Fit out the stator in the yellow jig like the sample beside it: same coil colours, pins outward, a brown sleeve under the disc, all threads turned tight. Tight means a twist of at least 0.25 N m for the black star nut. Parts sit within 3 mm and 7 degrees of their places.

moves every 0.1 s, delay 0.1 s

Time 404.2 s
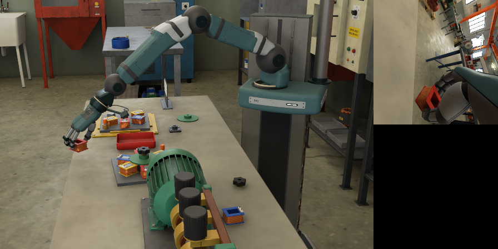C520 R403647621467590528434499425039t515520624i521573625m504574625e506548653

R491494571501511500500
R494494571500511500500
R497495571500511500500
R500495571501511500500
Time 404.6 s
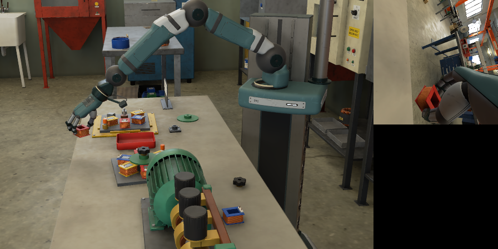C520 R401645650472590533423499437039t515520624i521573625m504574625e506544666

R503495572501511500500
R506494571500511500500
R509494571500511500500
R512495570501511500500
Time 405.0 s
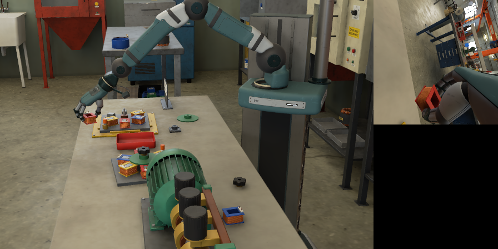C520 R403643680478590538413499450039t515520624i521573625m504574625e507539678

R515496569501511500500
R518497569500511500500
R522498568500512500500
R525499567500512500500
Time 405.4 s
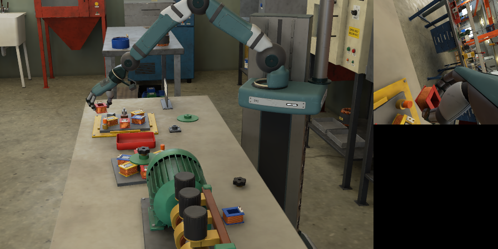C520 R411642709485590541406499466039t515520624i521573625m504574625e511536689

R527501566501511499500
R529504563501511499500
R529508558500511500500
R525514545500509500500
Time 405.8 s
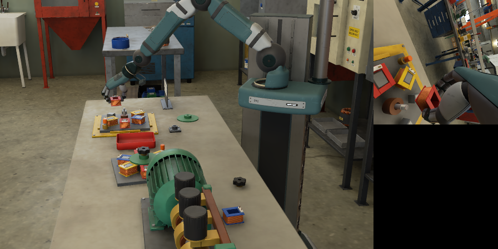C520 R423644735492590543402500482039t515520624i521573625m504574625e515534700

R515522527
R507521512501502500500
R503511504
hold
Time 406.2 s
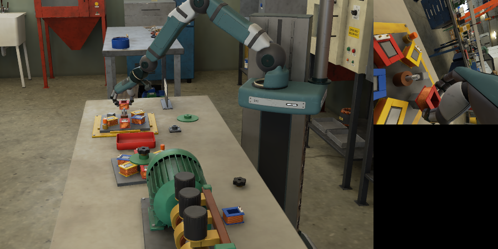C520 R427651743494590544401500486039t515520624i521573625m504574625e514538704

hold
hold
R500505499501499500500
R500511499502499501500
